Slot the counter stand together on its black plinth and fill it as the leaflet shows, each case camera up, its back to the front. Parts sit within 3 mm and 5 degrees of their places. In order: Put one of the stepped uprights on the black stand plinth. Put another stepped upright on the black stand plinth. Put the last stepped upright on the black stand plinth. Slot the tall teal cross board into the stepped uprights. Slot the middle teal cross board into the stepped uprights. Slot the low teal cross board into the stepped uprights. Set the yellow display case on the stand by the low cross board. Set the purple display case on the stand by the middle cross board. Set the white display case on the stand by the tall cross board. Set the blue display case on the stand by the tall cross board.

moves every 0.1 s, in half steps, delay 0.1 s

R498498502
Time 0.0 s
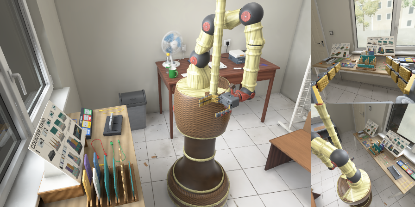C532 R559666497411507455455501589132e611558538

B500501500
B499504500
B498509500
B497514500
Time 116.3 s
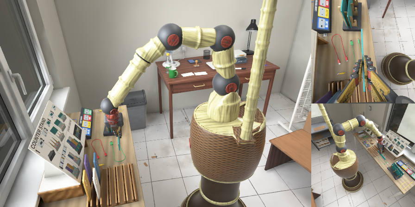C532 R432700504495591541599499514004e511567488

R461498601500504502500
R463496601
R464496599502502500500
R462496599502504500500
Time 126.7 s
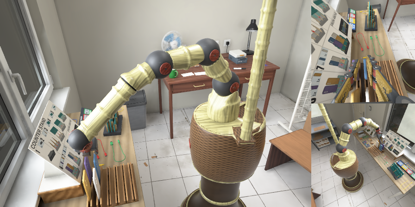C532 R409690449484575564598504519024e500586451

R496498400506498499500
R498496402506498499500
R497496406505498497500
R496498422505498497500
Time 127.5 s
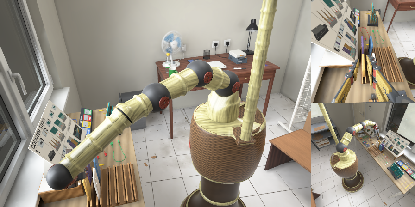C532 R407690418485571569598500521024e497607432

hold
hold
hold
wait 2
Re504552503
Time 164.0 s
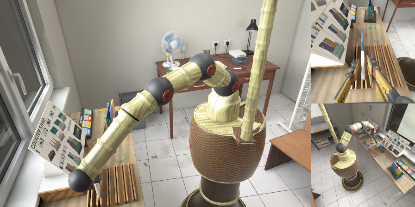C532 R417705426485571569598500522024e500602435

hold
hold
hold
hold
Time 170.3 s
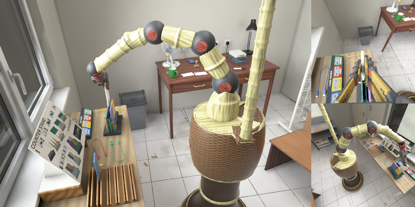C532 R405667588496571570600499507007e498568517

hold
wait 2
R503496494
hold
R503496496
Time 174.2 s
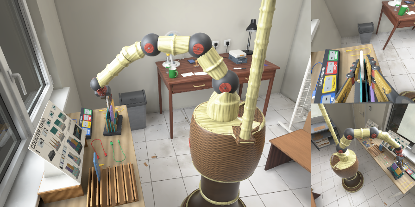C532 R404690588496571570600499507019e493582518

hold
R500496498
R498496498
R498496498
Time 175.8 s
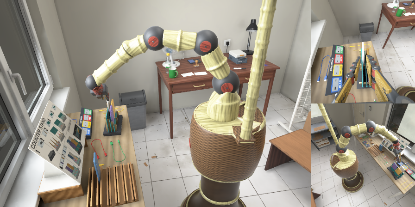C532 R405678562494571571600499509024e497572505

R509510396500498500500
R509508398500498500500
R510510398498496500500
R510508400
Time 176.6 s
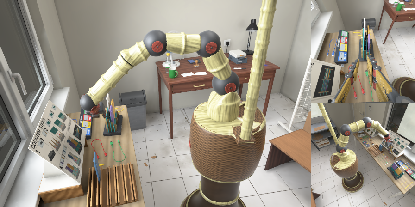C532 R408683517490571570599500514024e499572483

R510508402
R510510402500498500500
R508510402500496500500
R508508400
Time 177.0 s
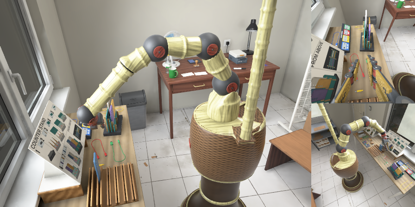C532 R409686495489570570599500516024e499575472

R510508400498496500500
R510508400
R510510402500496500500
R508508402
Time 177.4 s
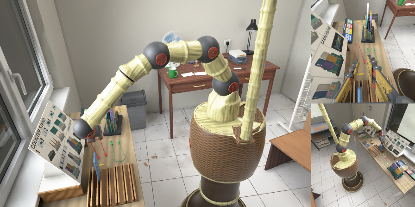C532 R411688473487570570598499519024e499579460

R508510402498498502500
R507508406498496502500
R508506424
R508504445
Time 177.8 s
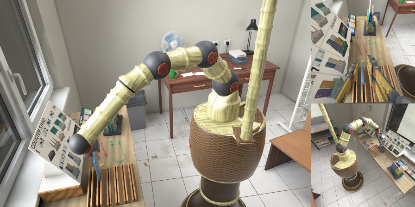C532 R412690453485570569598500521024e499585450

R504500466
R503498482
R503496492
hold
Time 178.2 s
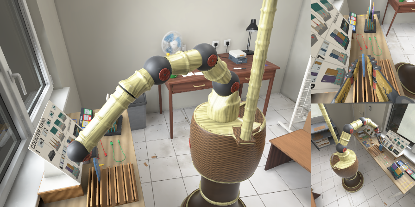C532 R412691447485571569598500521024e499586447

R502498502500498500500
R502496502
R502498502
R500514510
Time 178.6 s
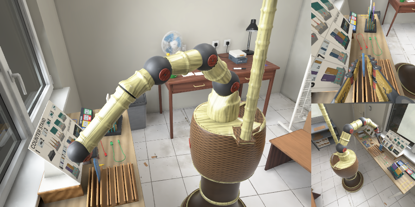C532 R412691447485571569598500522024e499586447

R499532518
R500542522
R498540522
R498536520
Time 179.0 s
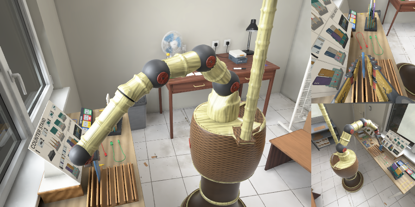C532 R411700451485571569598500522024e497591448

R499528516
R500518510
R503510507500502500500
R503502505
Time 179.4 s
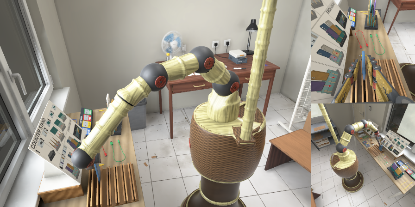C532 R411705453485570569598500521024e496594448

Re505530505
R502496502
R504496503498500500482
hold
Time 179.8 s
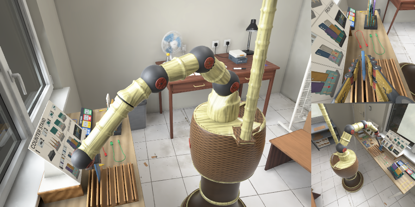C532 R411705453486571569598500521024e496596449

hold
hold
hold
hold
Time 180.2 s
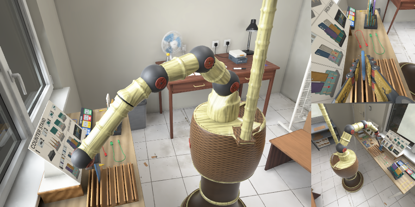C532 R411705453486571569598500521012e496595449

hold
hold
hold
hold
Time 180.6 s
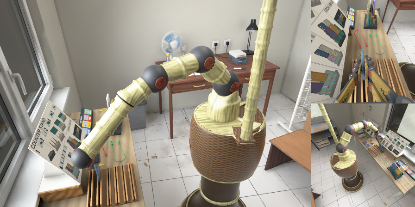C532 R411705453486571569598499521007e496596449

hold
hold
R500470502
R500444502
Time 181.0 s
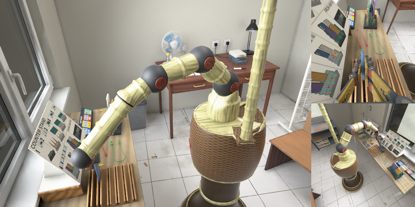C532 R411704453486571569598499521007e496595449

R501424508
R501418518
R500422547500502502500
R499432573
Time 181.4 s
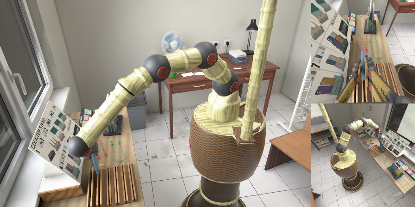C532 R411688458486571569598500520007e499583453

R500446591500504500500
R498454597500506500500
R498462599502506500500
R498468599502504500500
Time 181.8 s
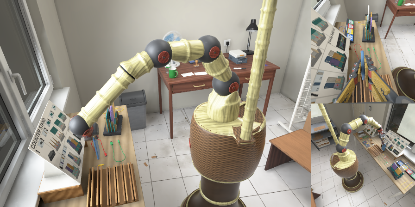C532 R410679478488571569598500517007e501573464

R498470599500504500500
R498470601500506500500
R497470603500506500500
R497472603502504500500
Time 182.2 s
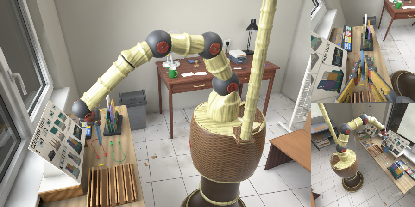C532 R409673499490571569599500514007e502568475

R498470601502504500500
R500472600500506500500
R498472599500506500500
R498474597
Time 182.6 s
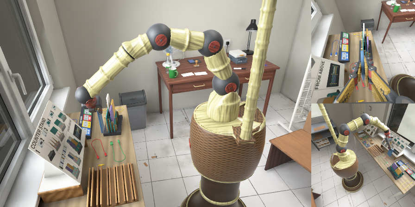C532 R408668521493571570599500510007e502564485

R499478581500504500500
R501482561
R501486539502502500500
R502490521
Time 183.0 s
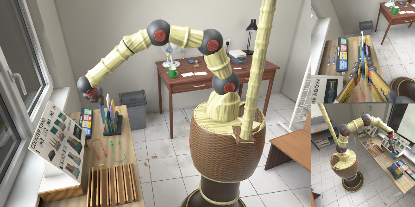C532 R408665535495571570600499508007e502562492

R502494509
R501496504
hold
hold
hold
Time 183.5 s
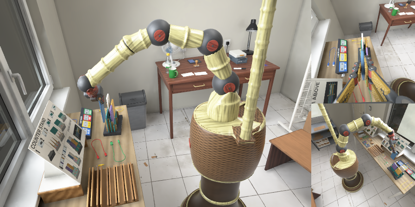C532 R407664536495571570600499508007e502562492

hold
R504496503
R505498505
hold
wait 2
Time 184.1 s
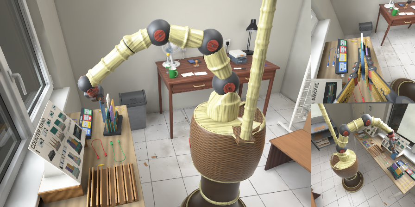C532 R408665536495571570600499508007e502562492

R499496526
R497496552
R496496579
R496496591498500500500
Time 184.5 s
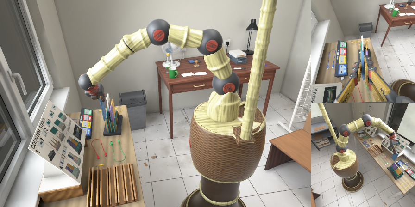C532 R407664546495571571600499508007e502563497

R497496593
R496498587
R500500567
R502506545
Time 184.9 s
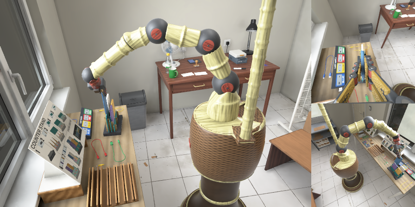C532 R406665564495572570600499508007e500564505

R506508521
R507508507
Re498532498
Re498532498
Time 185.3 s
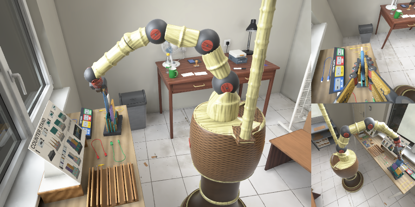C532 R406667567495571570600499508007e500565507

hold
Re494524499
Re494524499
Re494524499
R502498498
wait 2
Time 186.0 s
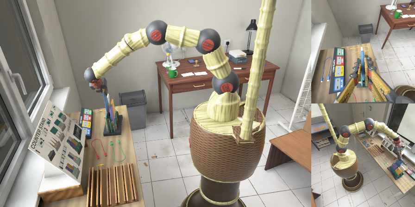C532 R406667566495571570600499508007e501566507

hold
R504508499
R506522499500500498500
R502538500
R498544502
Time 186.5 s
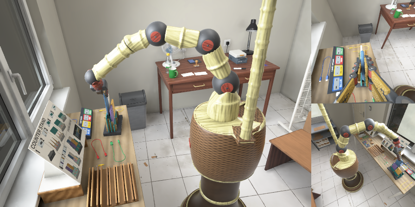C532 R406672566496571570600498508007e499569507

R500546500
R502542500
R504540499
R506540499
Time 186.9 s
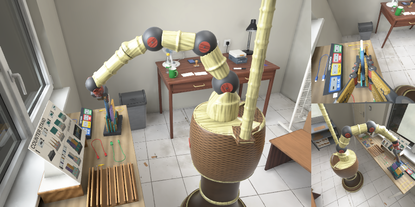C532 R406682566496571570600498508007e496574507

R506532499
R504518501
hold
hold
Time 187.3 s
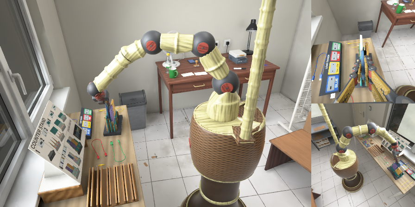C532 R406688566496571570600498508007e494577507

R502496500
hold
R502498500
R502500500
R502502498
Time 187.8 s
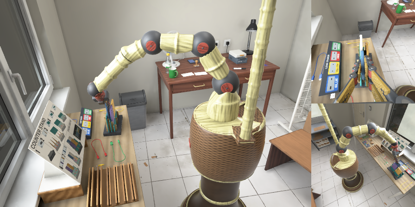C532 R406688566496571570600498508007e494577507

R502502498
R502502498
R502502500
R502502500
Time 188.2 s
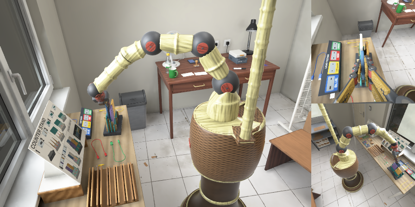C532 R406689566496571570600498508007e494578507

hold
hold
hold
R504496501500500502512
Re500524498
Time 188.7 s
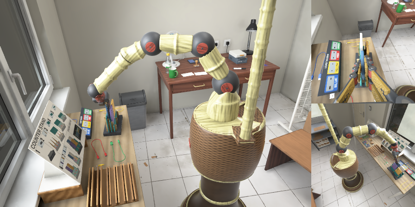C532 R406690566496571570600498508007e494578507

hold
hold
hold
hold
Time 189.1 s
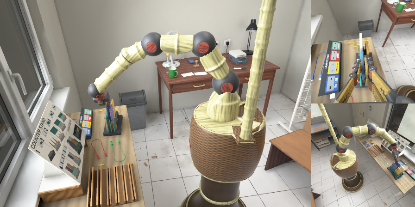C532 R406690566495571570600499508015e494579507

hold
hold
R502496500
R500496500
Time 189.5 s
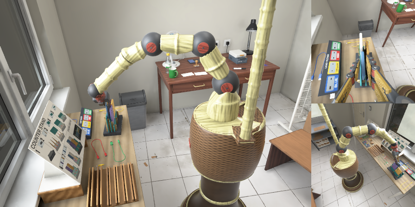C532 R406690566495571570600499508019e494579507

R498496500
R496498499
hold
hold
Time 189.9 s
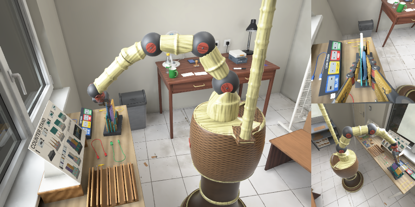C532 R405690566495571570600499508019e494579507

R502494500
hold
hold
hold
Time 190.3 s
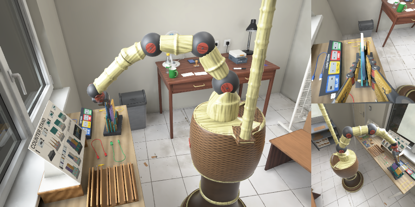C532 R405690566495571570600499508019e494579507

R504478480
R505458462
R506440446
R507438438500500498540
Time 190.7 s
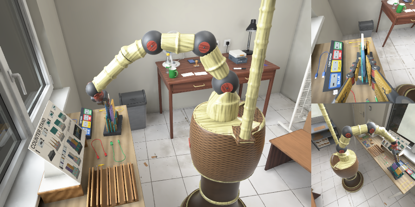C532 R406683560495571570600499508019e496574504

R507440428
R508448420500502500500
R509452416500502500500
R509456416
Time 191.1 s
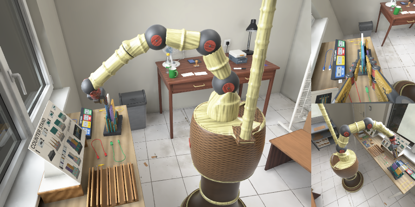C532 R407671543495571570600499508027e500567495

R509462428
R508472447
R506482469
R503490484
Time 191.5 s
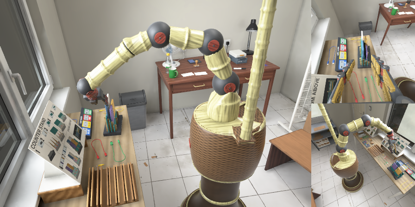C532 R408666530495571570600499508060e502564490

R503494494
hold
hold
hold
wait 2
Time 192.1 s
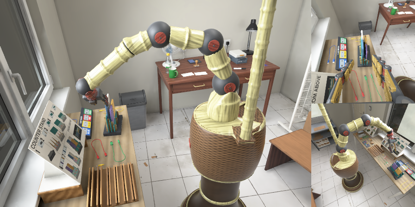C532 R408665529496571570600499508059e502564489

R503496505
hold
hold
hold
R502496502
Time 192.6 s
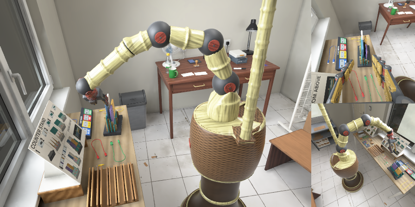C532 R408665530496571570600499508059e503564489

hold
hold
hold
hold
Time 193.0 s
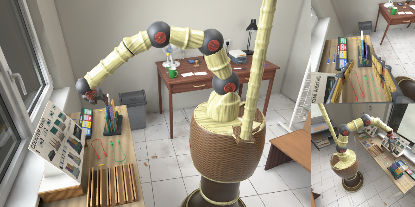C532 R408665530496571570600499508059e502564489

hold
hold
hold
hold
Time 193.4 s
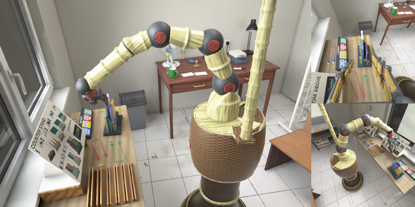C532 R408665530496571570600499508059e502564489

done
